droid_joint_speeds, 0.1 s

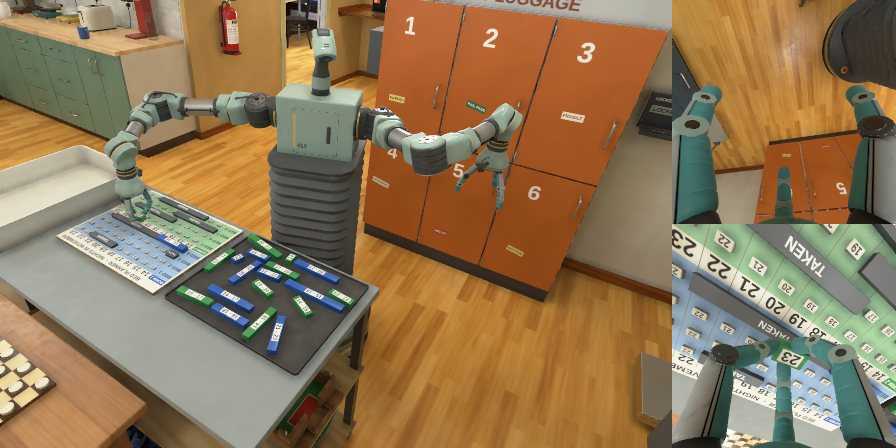R joints 66 87 -77 97 -121 95 88, 365 -559 75, 0 0 -100, 27 96 0, 20, tips 0 -16 144, 16 9 145, -17 10 145. L joints 98 22 72 114 33 125 87, 182 580 257, 0 0 -100, 0 -100 0, 142, tips 0 82 147, 71 -41 147, -71 -41 147. Torso joints 355. Base. Camera 1433 314 904, -82 -13 -56, -20 98 6

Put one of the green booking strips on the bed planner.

[-0.19, 0.55, -0.14, -0.15, 0.46, -0.42, -0.40, 0.96, 0.000, 0.000, 0.000, 0.000, 0.000, 0.000, 0.000, 0.000, 0.000, 0.00, 0.00, 0.00, 0.00, 0.00, 0.00, 0.00, 0.00, 0.000, 0.000, 0.000, 0.000, 0.000, 0.000, 0.000, 0.000, 0.000, 0.000, 0.000, 0.000, 0.00]
